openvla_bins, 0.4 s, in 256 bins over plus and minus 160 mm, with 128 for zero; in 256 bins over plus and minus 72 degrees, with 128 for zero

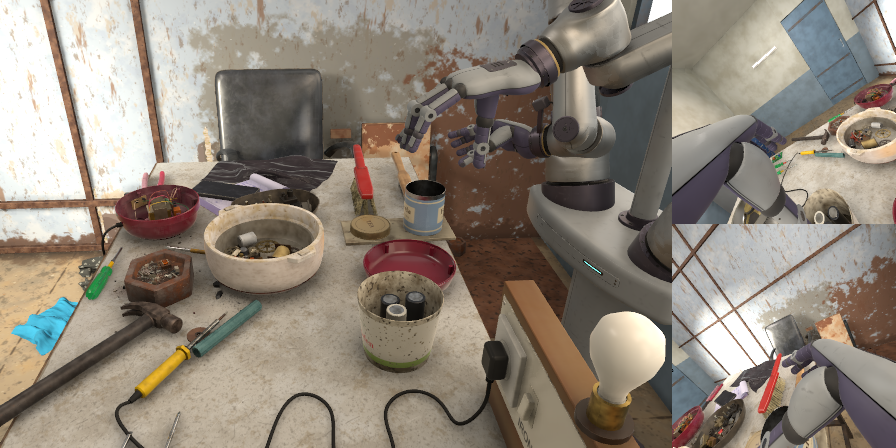R 256 -153 1183, -91 34 23, 4 -49 87, 106, tips 17 -12 136, 28 115 137, 6 116 138, -18 116 134. L 153 -108 815, -34 85 39, 92 22 33, 106, tips 16 10 136, 28 -113 138, 6 -114 138, -17 -114 134. Camera 628, 0 -88 -48

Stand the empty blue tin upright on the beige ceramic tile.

done
